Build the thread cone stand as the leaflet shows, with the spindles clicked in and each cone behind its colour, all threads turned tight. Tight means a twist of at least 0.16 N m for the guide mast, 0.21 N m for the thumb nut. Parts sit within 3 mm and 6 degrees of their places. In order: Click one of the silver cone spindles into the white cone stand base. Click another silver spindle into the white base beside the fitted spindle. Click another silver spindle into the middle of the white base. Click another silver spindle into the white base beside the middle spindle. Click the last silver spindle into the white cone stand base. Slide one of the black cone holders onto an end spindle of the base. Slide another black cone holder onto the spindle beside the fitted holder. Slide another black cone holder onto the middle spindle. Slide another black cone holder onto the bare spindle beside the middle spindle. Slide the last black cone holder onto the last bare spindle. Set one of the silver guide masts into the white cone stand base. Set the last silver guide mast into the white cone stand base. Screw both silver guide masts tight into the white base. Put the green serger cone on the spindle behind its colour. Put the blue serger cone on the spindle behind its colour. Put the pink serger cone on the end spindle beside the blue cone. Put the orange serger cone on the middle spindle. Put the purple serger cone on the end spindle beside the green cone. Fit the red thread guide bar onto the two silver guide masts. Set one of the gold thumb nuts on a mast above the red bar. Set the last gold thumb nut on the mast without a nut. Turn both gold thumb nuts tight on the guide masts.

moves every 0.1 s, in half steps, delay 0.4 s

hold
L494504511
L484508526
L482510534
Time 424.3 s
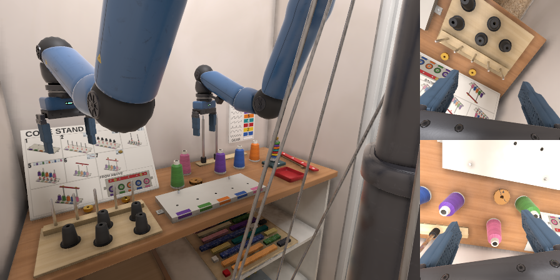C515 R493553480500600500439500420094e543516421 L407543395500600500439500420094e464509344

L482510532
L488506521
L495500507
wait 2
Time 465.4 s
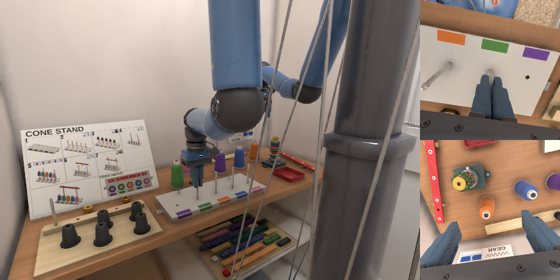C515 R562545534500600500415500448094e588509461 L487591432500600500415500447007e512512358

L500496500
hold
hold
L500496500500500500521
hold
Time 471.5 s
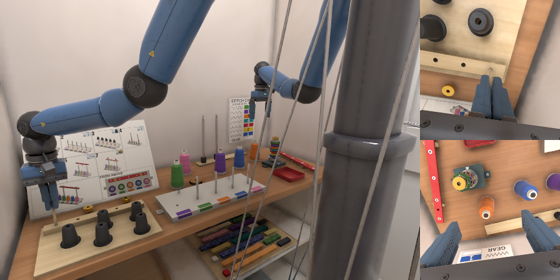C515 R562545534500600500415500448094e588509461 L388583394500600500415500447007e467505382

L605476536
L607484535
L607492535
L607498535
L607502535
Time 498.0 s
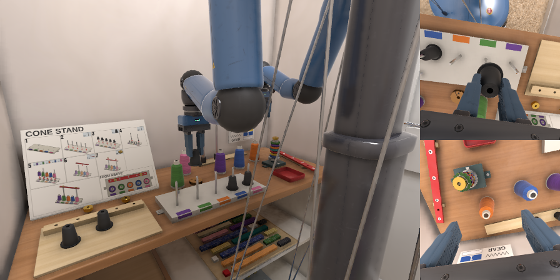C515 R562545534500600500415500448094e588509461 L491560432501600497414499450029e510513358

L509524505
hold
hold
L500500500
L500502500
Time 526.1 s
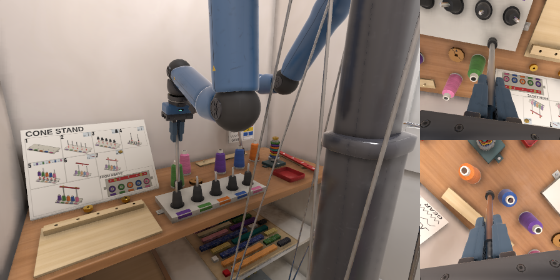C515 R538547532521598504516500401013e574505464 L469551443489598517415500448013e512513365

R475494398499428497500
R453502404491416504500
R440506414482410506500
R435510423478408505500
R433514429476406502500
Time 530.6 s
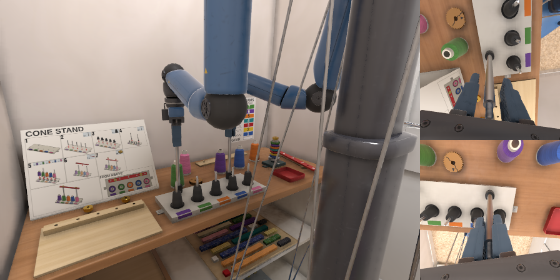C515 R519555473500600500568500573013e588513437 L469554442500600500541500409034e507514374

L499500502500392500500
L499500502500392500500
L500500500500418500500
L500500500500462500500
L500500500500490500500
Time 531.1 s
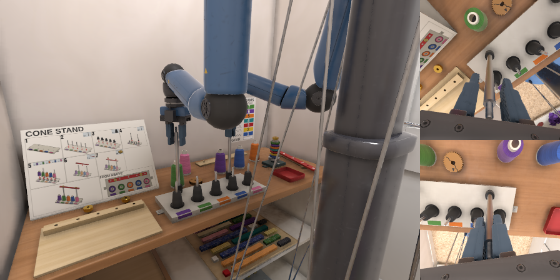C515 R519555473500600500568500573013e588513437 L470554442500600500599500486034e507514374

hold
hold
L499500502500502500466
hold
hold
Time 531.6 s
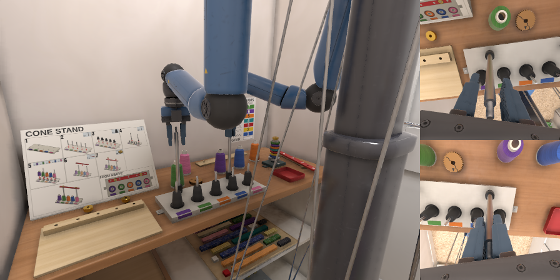C515 R519555473500600500568500573013e588513437 L470554442500600500597500524034e507514374

hold
hold
hold
hold
hold
R499502502500524500500 L500500500500524500500
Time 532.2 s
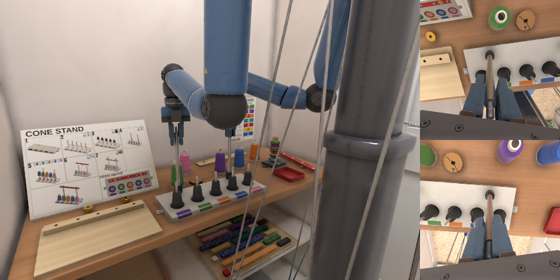C515 R519555473500600500568500573013e588513437 L469554442500600500597500523013e507514374

R499500502500568500500 L500500500500568500500
R499500502500598500500 L500500500500598500500
R499500502500610500500 L500500500500608500500
R499500502500612500500 L500498500500610500500
R501500503500610500500 L502498501500610500500
R501500503501610498500 L502498501500610500500
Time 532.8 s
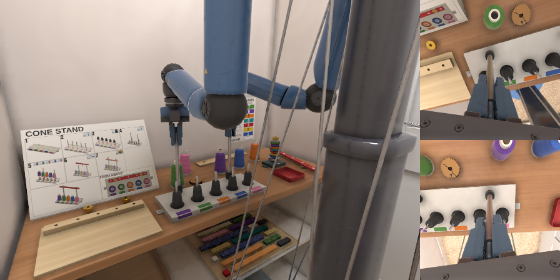C515 R519555473500600500588500547013e588513437 L469554442500600500600500490013e507514374

R501500503501612498500 L500498500500610500500
R501500503501610498500 L502498501500608500500
R501500503501610498500 L502498501500608500500
R502500501501612498500 L500498500500610500500
R502500501501612498500 L501498498500610500500
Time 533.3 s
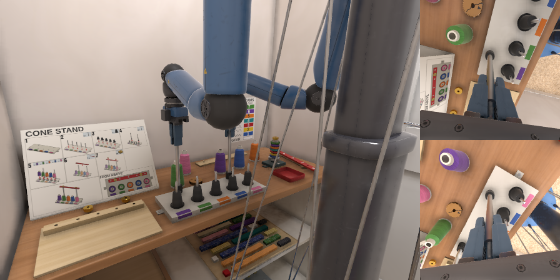C515 R519555473500600500586500448013e588514437 L469554442500600500542500409013e507514374

R502500501501610498500 L503498499500610500500
R502500501501610498500 L503498499500610500500
R503500499500610500500 L501498498500610500500
R503500499500610500500 L501498498500610500500
R503500499498608499500 L501498498500608500500
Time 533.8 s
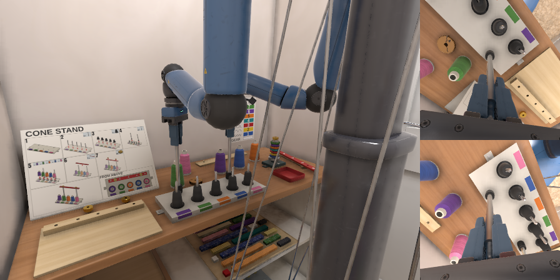C515 R519555473499600500498500400013e588514437 L469555442500600500444500417013e507514374

R503500499498608499500 L501498498500608500500
R501500498498610499500 L501498498500610500500
R501500498498610499500 L501498498500610500500
R501500498498610499500 L501498498500610500500
R501500498500610500500 L501498498500610500500
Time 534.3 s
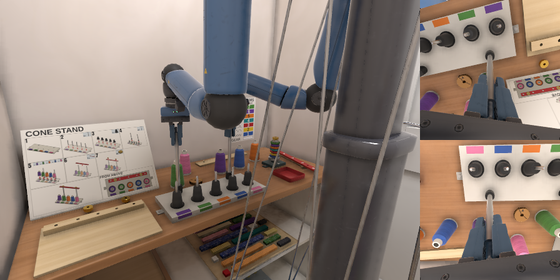C515 R519555474500600501413500450013e588514437 L469555442500600500400500506013e507514374

R501500498500608500500 L500498500500610500500
R498500499500610500500 L498498499500610500500
R498500499500610500500 L498498499500610500500
R498500499500610500500 L500498500500610500500
R498500499500610500500 L500498500500608500500
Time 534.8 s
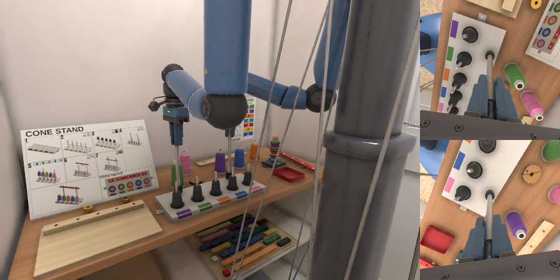C515 R519555474500600501413500549013e588513437 L470555442500600500454500589013e507514374

R498498499500610500500 L500498500500608500500
R497500501500584500510 L500498500500584500510
R497500501500540500500 L500496500500542500509
hold
hold
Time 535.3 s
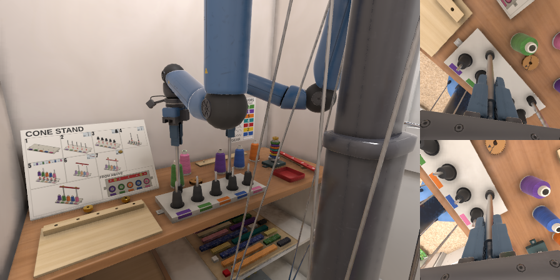C515 R519555473501600500498500600013e588513437 L470555442500600500553500585013e507514374

L500500500
hold
R503498499500476500500 L500500500500476500500
R503498499500432500500 L500500500500432500500
R500500500500400500500 L501500498500400500500
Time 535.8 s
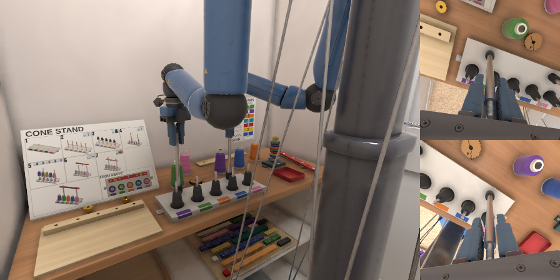C515 R519555473500600500526500597023e588513437 L469554442500600500575500566022e507514374

R500500500499390502500 L501500498500390500500
R500500500499390502500 L500500500500390500500
R500500500500390500500 L500500500500390500500
R500500500500390500500 L500500500500390500500
R500498500500392500500 L500498500500390500500
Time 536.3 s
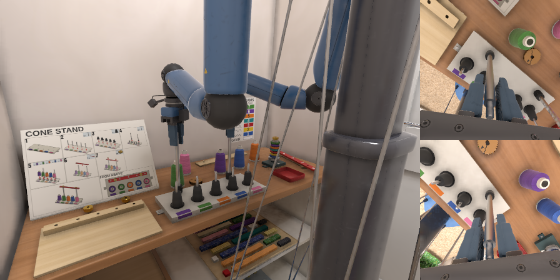C515 R519555473500600500472500596023e588513437 L470554442500600500530500596022e507514374

R500498500500390500500 L500498500500390500500
R500500500500390500500 L500500500500390500500
R500500500500390500500 L500500500500390500500
R500500500500390500500 L500500500500392500500
R500500500500390500500 L500500500500392500500
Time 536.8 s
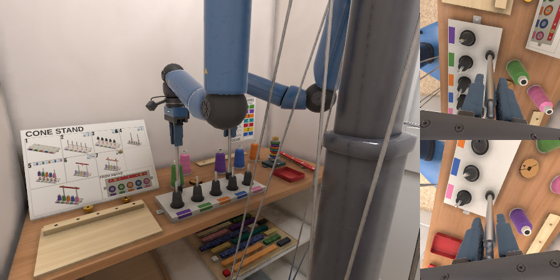C515 R519555473500600500403500525023e588513437 L469554442500600500433500574022e507514374

R500500500500392500500 L500500500500390500500
R501498498500392500500 L500498500500390500500
R501498498500390500500 L500498500501390498500
R500500500500390500500 L500500500501390498500
R500500500500390500500 L501500498500390500500
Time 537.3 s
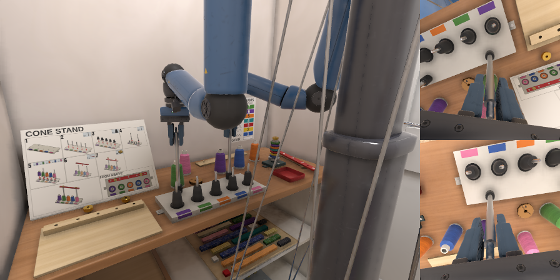C515 R519555474500600500430500429023e588513437 L469554442500600500402500480022e507514374

R500500500500390500500 L501500498500390500500
R500500500500390500500 L500500500500392500500
R500500500500390500500 L500500500500390500500
R500498500500390500500 L500498500500390500500
R500498500500390500500 L500498500500390500500
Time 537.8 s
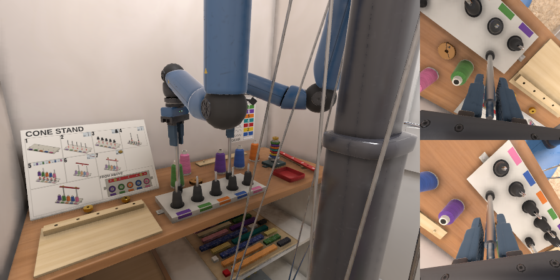C515 R519555473500600500525500403023e588514437 L469554442500600500468500405022e507514374

R500500500500390500500 L500500500500390500500
R500500500500390500500 L500500500500390500500
R500500500500392500500 L500500500500392500500
R500500500500390500477 L500500500500390500478
R501500498500390500500 L500500500500390500500
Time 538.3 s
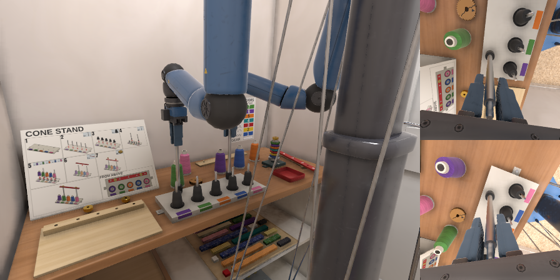C515 R519555473500600500596500473023e588513437 L469554442500600500565500424022e507514374

R501498498500416500500 L500498500500416500500
R500500500500460500500 L500498500500460500500
R500500500
L500500500500498500500
R500500500500500500500
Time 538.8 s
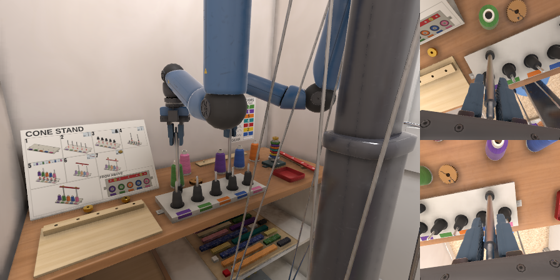C515 R519555473500600500574500567023e588513437 L469554442500600500599500515022e507514374

hold
hold
R500500500500546500500 L500500500500548500500
R500500500500592500500 L500500500500594500500
R500500500500608500500 L500500500500608500500
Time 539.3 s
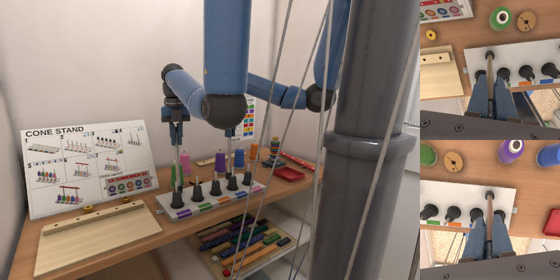C515 R519555473500600500567500574013e588513437 L469554442500600500597500526013e507514374

R500500500500610500500 L500500500500608500500
R500500500500610500500 L500500500500610500500
R500500500500610500500 L500500500500610500500
R500500500500610500500 L500500500500610500500
R500500500500610500500 L500500500500610500500
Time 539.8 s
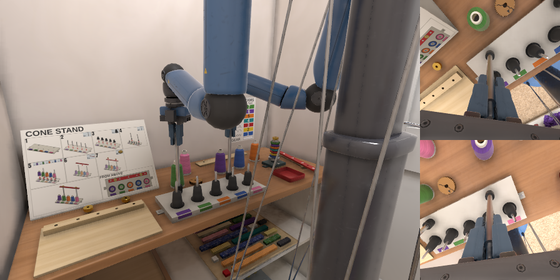C515 R519555473500600500600500508013e588513437 L469554442500600500588500452013e507514374

R500500500500610500500 L500500500500610500500
R500500500501610498500 L500500500500610500500
R500500500501610498500 L500498500500610500500
R500500500500610500500 L500498500500610500500
R500500500501610498500 L500498500500610500500
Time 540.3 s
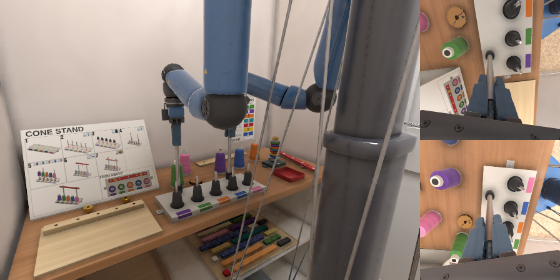C515 R519555473500600500558500418013e588514437 L469554442500600500503500400013e507514374

R500500500501610498500 L501498498500610500500
R502498501500610500500 L500498500500610500500
R500498500500610500500 L500498500500610500500
R500498500498610499500 L501498498500610500500
R500498500500610500500 L501498498500610500500
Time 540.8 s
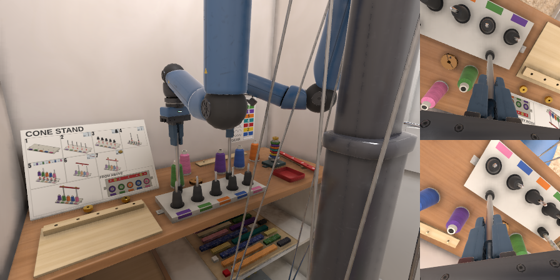C515 R519555473500600500459500409013e588514437 L469554442500600500416500446013e507514374

R500498500500610500500 L500498500500610500500
R500498500498610499500 L500498500500610500500
R500498500500610500500 L501498498500608500500
R500498500500610500500 L500498500500610500500
R500498500500610500500 L500498500500610500500
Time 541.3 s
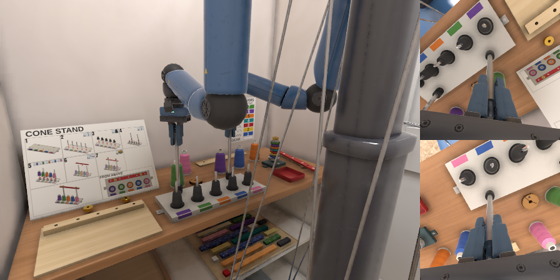C515 R519555473500600500401500489013e588514437 L469555442500600500411500546013e507514374

R500498500500610500500 L501498498500610500500
R500498500500608500500 L501498498500610500500
R500498500500608500500 L500498500500610500500
R500498500500610500500 L500498500500610500500
R500498500500602500510 L500498500500602500510
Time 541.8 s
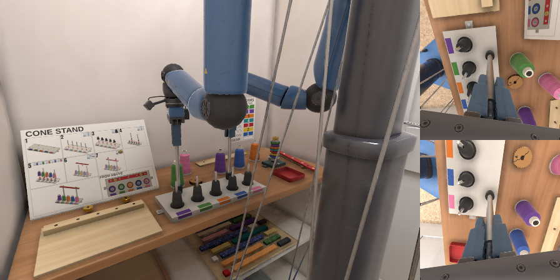C515 R519555473500600500440500580013e588514437 L469555442500600500494500600013e507514374

R500498500500564500509 L500498500500564500500
R500498500500522500500
R500500500500504500500
L501498498500500500500
hold
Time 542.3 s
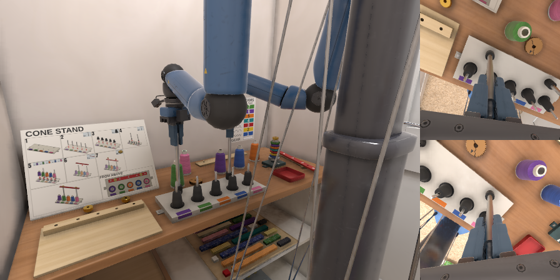C515 R519555473500600500524500597023e588513437 L469555442500600500574500567013e507514374

R503498499500492500500 L500500500500492500500
R503498499500454500500 L500500500500454500500
R500500500500412500500 L500500500500412500500
R500500500500394500500 L500500500500394500500
R500500500500390500500 L500500500500392500500
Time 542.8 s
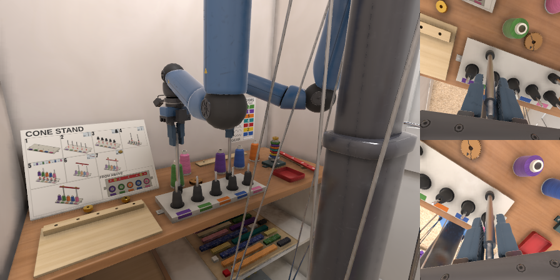C515 R519555473500600500524500597022e588513437 L469554442500600500573500568023e507514374

R500500500500390500500 L500498500500390500500
R500500500500390500500 L501498498500390500500
R500498500500390500500 L500500500500390500500
R500498500498392499500 L500500500500390500500
R500500500498392499500 L500500500500390500500
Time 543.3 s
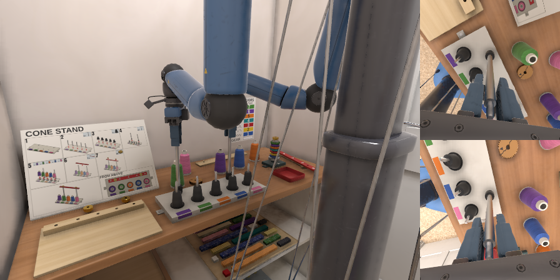C515 R519555474500600500436500577022e588513437 L469554442500600500489500599023e507514374

R500500500500390500500 L500500500500392500500
R501500498500390500500 L500500500500392500500
R501500498500390500500 L501498498500390500500
R500500500500390500500 L501498498500390500500
R500498500500390500500 L500500500500390500500
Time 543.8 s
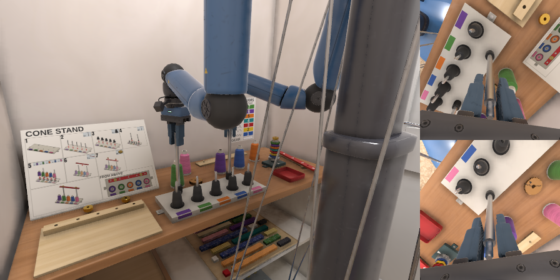C515 R519555474500600500401500484022e588513437 L469554442500600500409500541023e507514374

R500498500500390500500 L500500500500390500500
R500500500500392500500 L500500500501390498500
R500500500500390500500 L500500500501390498500
R500500500500390500500 L500500500500390500500
R500500500500390500500 L500498500500390500500
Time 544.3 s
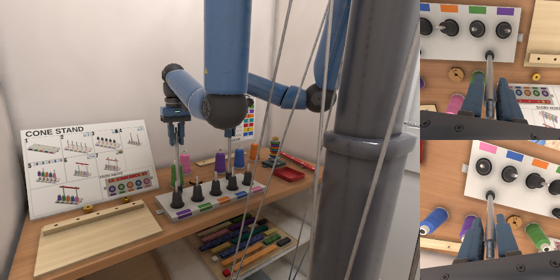C515 R519555473500600500464500407022e588513437 L469554442499600500419500442023e507514374

R500500500500390500500 L502498501500390500500
R500498500500390500500 L500500500500392500500
R500498500500390500500 L500500500500390500500
R500500500500390500500 L500500500500390500500
R501500498500390500500 L500498500500390500500
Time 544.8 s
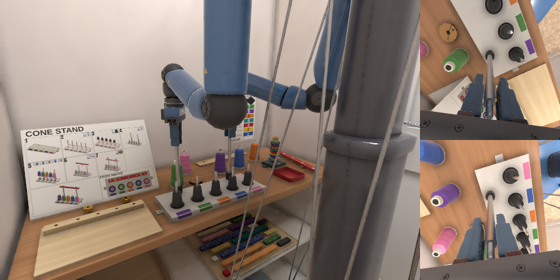C515 R519555474500600500562500422022e588513437 L469554442500600500509500400023e507514374

R501500498500392500500 L500498500500390500500
R500500500500390500478 L500500500500390500477
R500500500500390500500 L500500500500392500500
R500498500500398500500 L500500500500398500500
R500498500500436500500 L500500500500436500500
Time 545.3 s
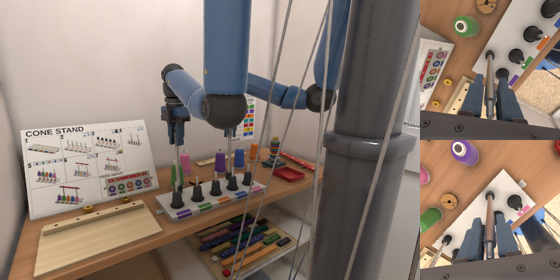C515 R519555473500600500599500514022e588513437 L469554442500600500590500457023e507514374

L501500498500478500500
hold
R500498500500500500500 L500500500500500500500
hold
hold
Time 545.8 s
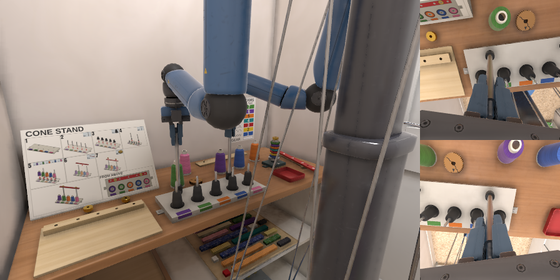C515 R519555473500600500567500574013e588513437 L469554442500600500597500525013e507514374

R500498500500546500500 L500500500500546500500
R500498500500592500500 L500500500500592500500
R500498500500608500500 L500500500500608500500
R500498500500610500500 L500500500500610500500
R500498500500610500500 L500500500500610500500
R500498500500610500500 L500500500500610500500
R500498500500610500500 L500500500500610500500
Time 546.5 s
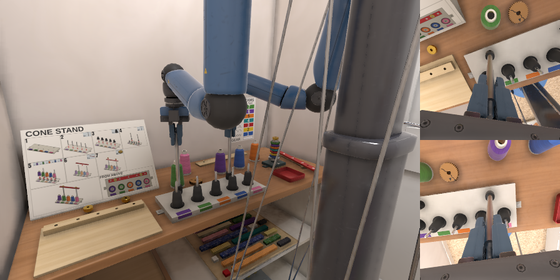C515 R519555473500600500592500539013e588513437 L469554442500600500598500481013e507514374

R500498500500610500500 L500500500500610500500
R500498500500610500500 L500498500500610500500
R500498500500610500500 L500498500500610500500
R500498500500610500500 L500498500500610500500
R500498500500610500500 L501498498500610500500
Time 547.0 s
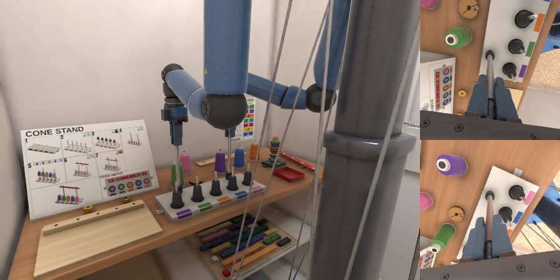C515 R519555473500600500580500440013e588514437 L469554442500600500534500406013e507514374

R500498500500608500500 L500498500500608500500
R500498500500610500500 L500498500500610500500
R499498502500610500500 L501498498500610500500
R499498502500610500500 L500498500500610500500
R499498502500610500500 L500498500500610500500
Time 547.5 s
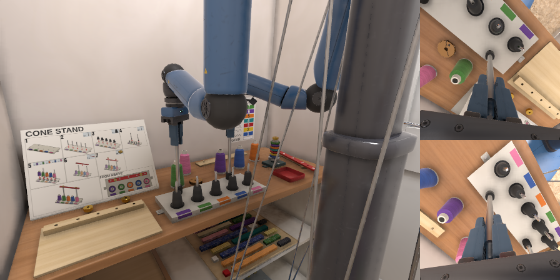C515 R519555473500600500489500401013e588514437 L469554442500600500436500423013e507514374

R499498502500610500500 L500498500500610500500
R499498502500610500500 L500498500500610500500
R499498502500610500500 L500498500500610500500
R499498502500610500500 L501498498500610500500
R501498503500610500500 L500498500500610500500
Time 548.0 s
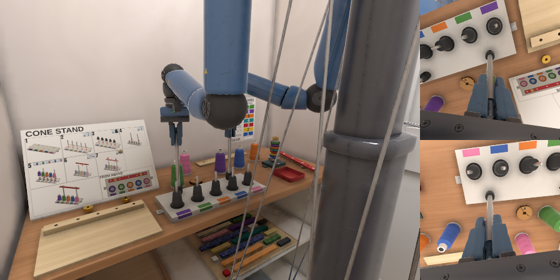C515 R519555473500600500409500459013e588514437 L469555442500600500401500516013e507514374

R502498501500610500500 L500498500500610500500
R502496501500610500500 L501498498500610500500
R502496501500610500500 L500498500500610500500
R502496501500610500500 L500498500500610500500
R502496501500610500500 L501498498500610500500
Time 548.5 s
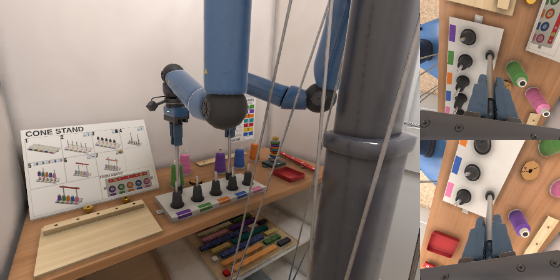C515 R519555473500600500418500557013e588514437 L469555442500600500464500593013e507514374

R502496501500602500510 L500498500500602500510
R500496500500564500500 L500498500500564500509
R500496500500522500500
R502498501500504500500
L500498500500500500500
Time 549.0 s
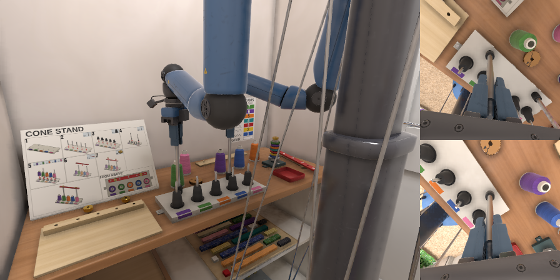C515 R519555473500600500507500600013e588514437 L469555442500600500561500579013e507514374

R501500498
R501500498500492500500 L501500498500492500500
R500500500500458500500 L501500498500458500500
R500500500500420500500 L500500500500420500500
R500500500500402500500 L500500500500404500500
